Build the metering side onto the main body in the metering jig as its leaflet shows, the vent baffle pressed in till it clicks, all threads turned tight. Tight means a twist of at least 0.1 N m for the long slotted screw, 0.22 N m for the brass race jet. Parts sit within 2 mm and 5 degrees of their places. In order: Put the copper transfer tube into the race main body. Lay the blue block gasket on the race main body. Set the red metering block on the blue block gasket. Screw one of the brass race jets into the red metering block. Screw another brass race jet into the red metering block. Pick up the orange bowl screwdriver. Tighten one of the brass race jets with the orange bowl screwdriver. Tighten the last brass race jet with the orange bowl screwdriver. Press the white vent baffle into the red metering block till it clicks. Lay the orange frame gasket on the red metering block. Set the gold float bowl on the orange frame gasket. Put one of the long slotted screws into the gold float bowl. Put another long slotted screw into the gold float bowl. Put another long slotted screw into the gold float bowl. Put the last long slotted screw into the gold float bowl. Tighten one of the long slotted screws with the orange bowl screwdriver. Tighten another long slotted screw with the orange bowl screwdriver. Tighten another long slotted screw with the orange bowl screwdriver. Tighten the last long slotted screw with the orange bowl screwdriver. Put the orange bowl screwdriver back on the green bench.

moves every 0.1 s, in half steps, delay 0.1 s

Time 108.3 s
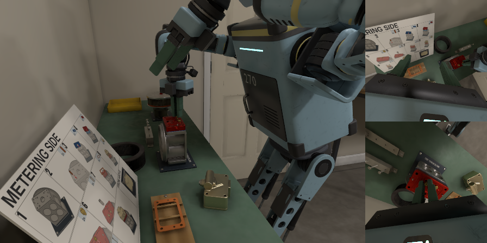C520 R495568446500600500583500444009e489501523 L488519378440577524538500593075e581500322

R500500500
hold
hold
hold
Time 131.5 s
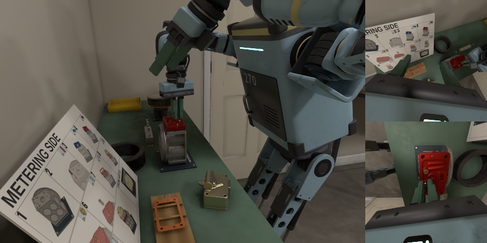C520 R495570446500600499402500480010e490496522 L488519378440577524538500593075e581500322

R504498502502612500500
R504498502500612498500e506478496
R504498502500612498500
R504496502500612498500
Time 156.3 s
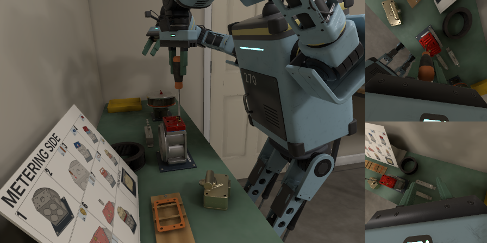C520 R463518510453576456431500572050e527503596 L495530438498600501421498561029e538462374

L498506502498506496500
L494508504498512496500
L496506504498522498500
L498504502500530500500
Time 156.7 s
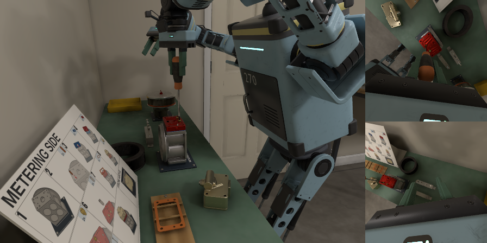C520 R463518510453576456431500572050e527503596 L495531438500600500427500568029e536463375

L500504500500520500500
hold
L500504500500502500500
hold
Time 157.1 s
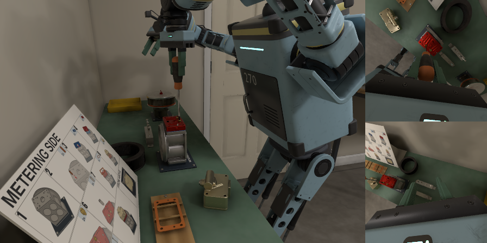C520 R463518510453576456431500572050e527503596 L495531438500600500434500575029e536464374

hold
L500504500500542500500
L500504502500586500500e487522489
L500504502500602500500
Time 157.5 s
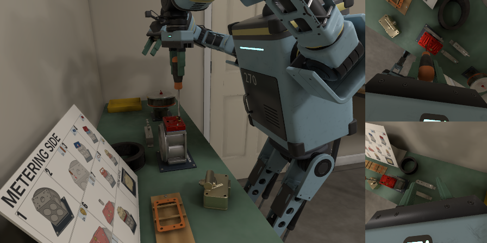C520 R463518510453576456431500572050e527503596 L495531438500600499460500592029e534466373

L500504502500602500500
L500504500500602500500
L500504500500604500500
L500504500500604500500e487528491
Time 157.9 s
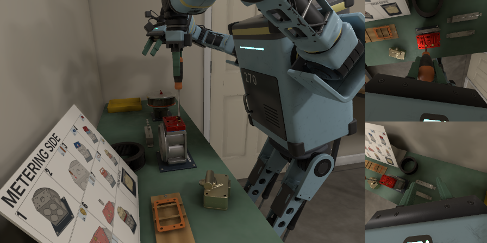C520 R463518510453576456431500572050e527503596 L495531439500600499535501594029e531473371

L500504500500604500500
L502504500500604500500
L502504498500604500500e489524491
L500504498500604500500
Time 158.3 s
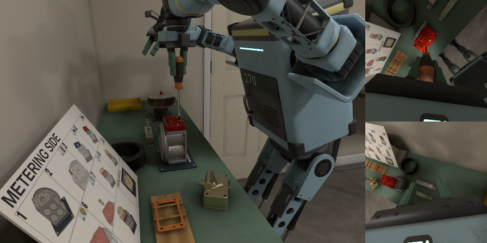C520 R463518510453576456431500572050e527503596 L495531439500600500591500542029e528478369

L500504498500604500500
L500504498500604500500
L500504498500598500500e492522496
L500504498500572500500
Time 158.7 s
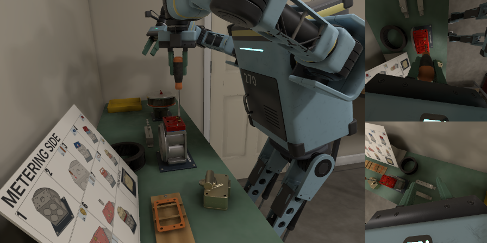C520 R463518510453576456431500572050e527503596 L496531439500600500595500468029e526484368

L500504498500544500500
L500504500500528500500
L500504500498526500500
L500504500498526500500
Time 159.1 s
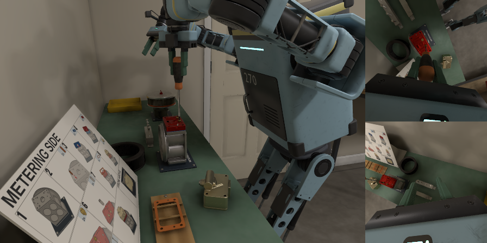C520 R463518510453576456431500572050e527503596 L496531439500600500582500443029e525486368

L500504498500526500500
L500504498500526500500
L500504498500526500500
L500504500498526500500
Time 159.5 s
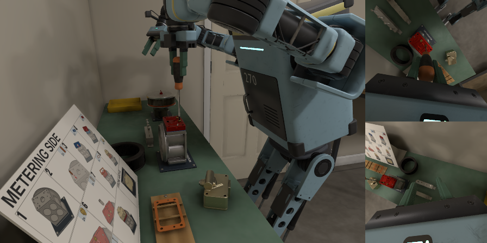C520 R463518510453576456431500572050e527503596 L496531438500600500570500428029e525487368

L500504500498526500500
L500504500500526500500
L500504498500526500500
L500504498500528500500
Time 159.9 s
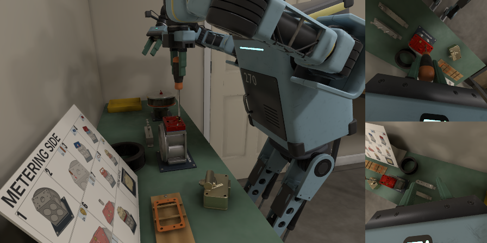C520 R463518510453576456431500572050e527503596 L496531438500600500555500416029e524489368

L500504500498526500500e500500500
L500504500498520500500
L500504500500514498500
L500500500500498500500
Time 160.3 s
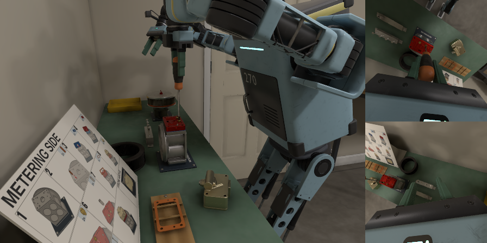C520 R463518510453576456431500572050e527503596 L496531438500600500543500410029e524489368

hold
hold
hold
hold
L500500500500490500500
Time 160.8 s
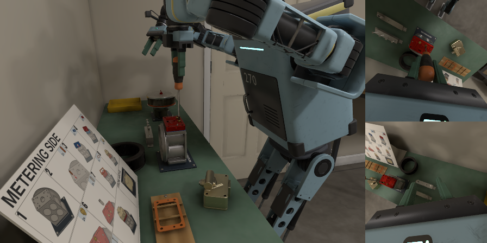C520 R463518510453576456431500572050e527503596 L496531438500600500545500411029e524489368

L500496500500482500500
L500486500500486500500
L500476500500488500500
L500482504500460500500
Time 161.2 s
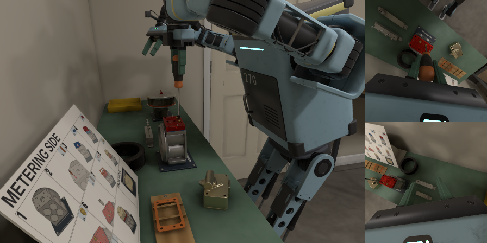C520 R463518510453576456431500572050e527503596 L496528438500600500555500416029e525487368

L498492506500424500500
L496498508502408500500e507474508
R500500500 L496500508502404500500
L498500508502404500500
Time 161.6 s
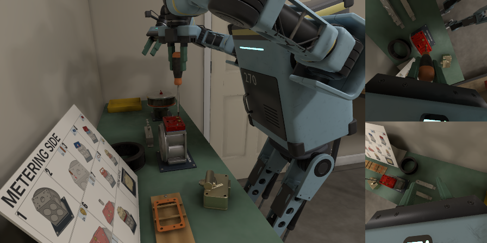C520 R463518510453576456431500572050e527503596 L495527440499600500594501465029e526482370

L498502508502404498500
L496500508502406500500e509472509
L496500508500404500500
L498498508500404500500
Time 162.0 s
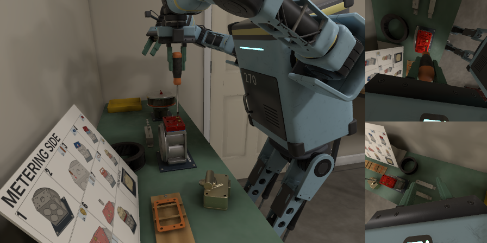C520 R463518510453577456431500572050e527503596 L494528441500600500593500536029e528477372

L498498508502404500500
L498500506502404500500
L498500508500404498500e513470515
L498500508500406498500
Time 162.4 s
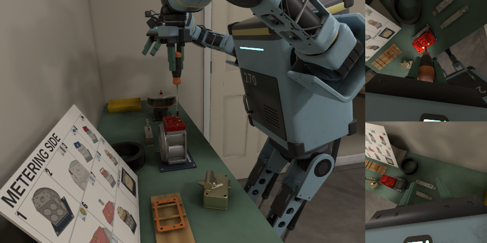C520 R463518510453576456431500572050e527503596 L494528443500600500546500589029e530472375

L498500508500404500500
L496500508502404500500
L496498508502404500500
L498500508500404500500
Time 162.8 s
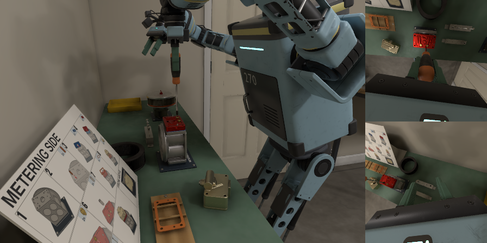C520 R463518510453576456431500572050e527503596 L493528445500600501476499597029e532466378

L498500508500406500500e516468525
L498500508500416500500e517470523
L498498506500430500500e513478519
L498500502500450500500
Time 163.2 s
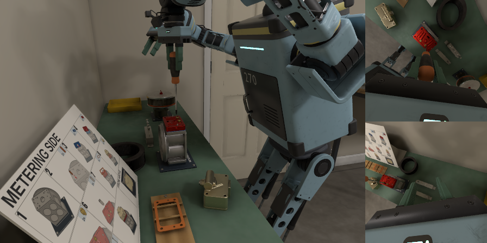C520 R463518510453576456431500572050e527503596 L492528446499600500423500564029e535460383

L498500502500470500500
L498498502502486500500
L500498500
hold
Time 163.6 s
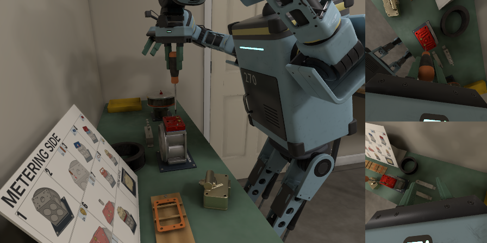C520 R463518510453576456431500572050e527503596 L492528446499600500415499553029e536459384

hold
L500500500
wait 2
L500500500498496498500
L502502498498492498500
L502504498500492498500
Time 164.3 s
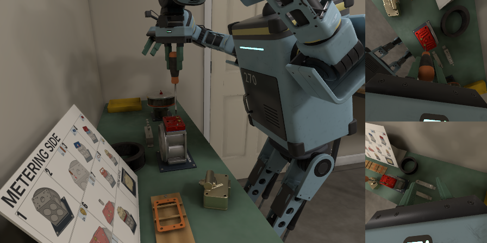C520 R463518510453576456431500572050e527503596 L492528446500600500414500551029e536459384

L502506498500494500500
L500506500
L500506500
L500506500
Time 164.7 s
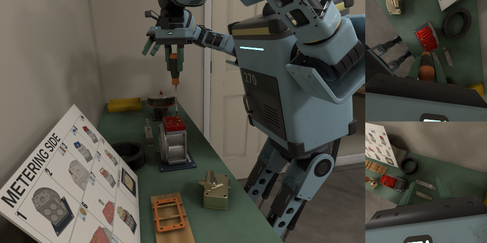C520 R463518510453576456431500572050e527503596 L492529446500600500412500548029e536459384

L500506500
L500506500
L500506500
L500506500
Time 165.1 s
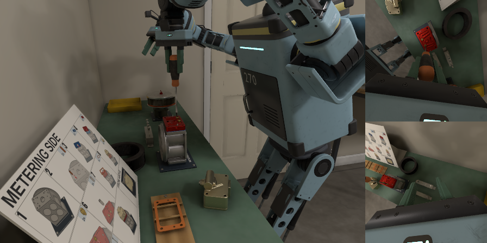C520 R463518510453576456431500572050e527503596 L492530446500600500412500548029e536460384

L500500500
hold
hold
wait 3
L500502500
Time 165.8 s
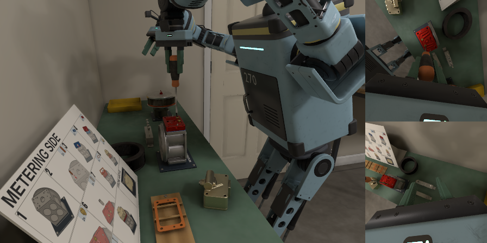C520 R463518510453576456431500572050e527503596 L492530446500600500412500548029e536460384

L502504500
L504504498
L508504497
L510504495
L510504495
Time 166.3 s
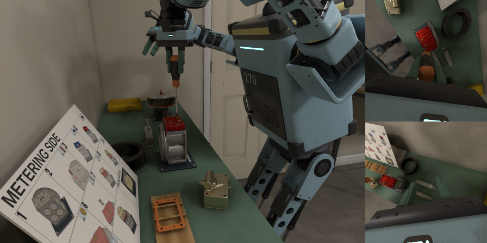C520 R463518510453576456431500572050e527503596 L493530446498600500412498548029e537459383

hold
L504504498498502496500
L500506500498506496500
L496508504498512496500
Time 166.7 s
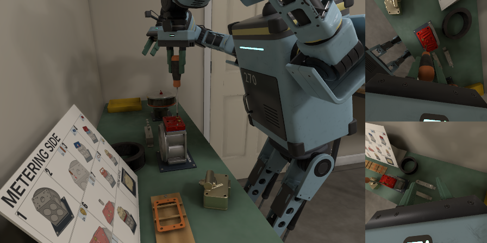C520 R463518510453576456431500572050e527503596 L494530445499600500413499550029e536459382

L496508504498524496500
L498504502500530498500
L500504500500520500500
L500504500500508500500
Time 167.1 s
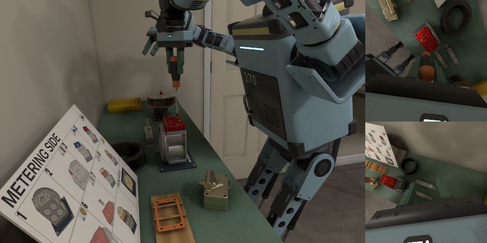C520 R463518510453576456431500572050e527503596 L493531446500600499423500563029e535462383

hold
hold
L500504500500546500500
L500504502500592500500
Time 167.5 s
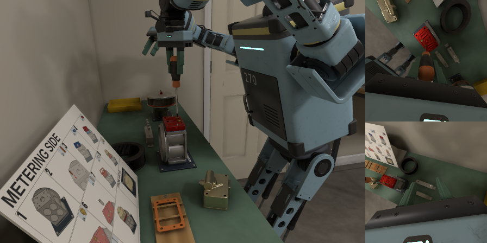C520 R463518510453576456431500572050e527503596 L493531446500600499432501574029e534463382

L500504500500608498500
L500504500500610498500e481532485
L500504500500610498500
L502504500500610500500
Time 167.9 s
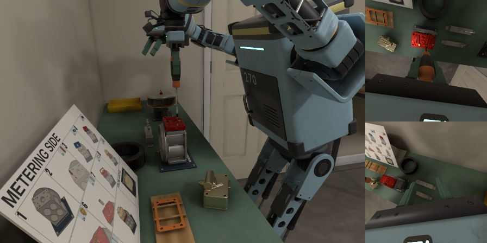C520 R463518510453576456431500572050e527503596 L493531446500600499507501600029e529470379

L502504500500610500500
L500504500500610498500
L500504498500610498500e486528493
L502504498500610498500
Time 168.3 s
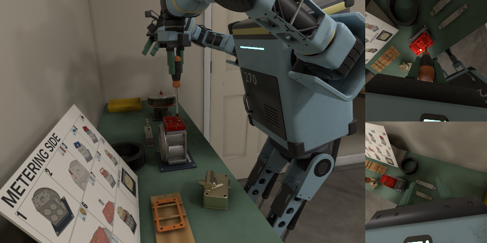C520 R463518510453576456431500572050e527503596 L493531447500600500578500563029e526476377

L502506498500610500500
L502506498498610500500
L500506498498610500500
L500506496498604498500e490522499
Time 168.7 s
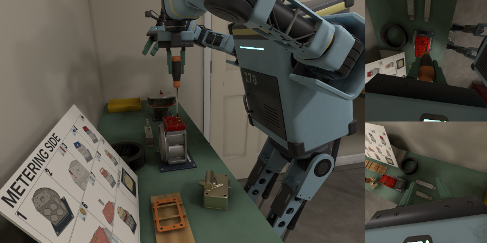C520 R463518510453576456431500572050e527503596 L494531447500600500599500485029e523483376

L500506496498576498500
L500506498498546500500
L500504498498530500500
L500504498498528500500
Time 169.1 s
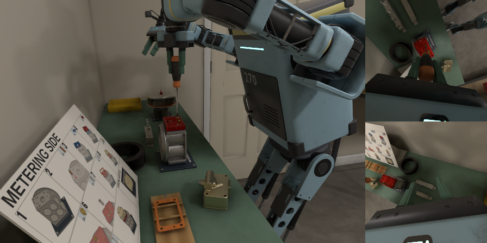C520 R463518510453576456431500572050e527503596 L494531446500600500584500446029e522485375

L500504498498528500500
L500504498498528500500
L500504498498528500500
L500504498498528500500
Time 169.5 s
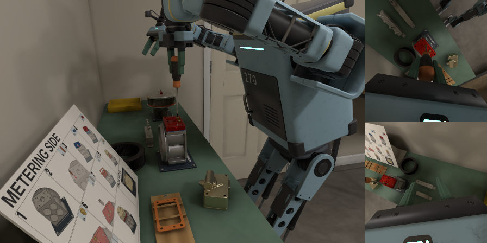C520 R463518510453576456431500572050e527503596 L494531446500600500571500429029e522486375

L500504496498526500500
L500504496498526500500
L498504498498528500500
L498504498498530500500
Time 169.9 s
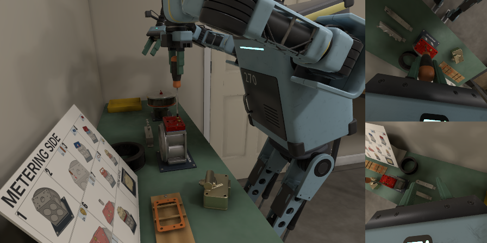C520 R463518510453576456431500572050e527503596 L494531446500600500556500417029e521488375

L500504498498530500500
L500504498498528500500
L500504498498522500500
L500500500500496500500
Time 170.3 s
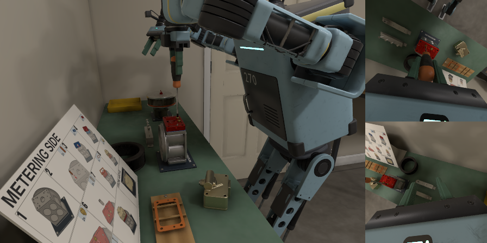C520 R463518510453576456431500572050e527503596 L494531446500600500539500408029e521489375

hold
hold
hold
hold
R506528500502506494480 L500500500500490500500
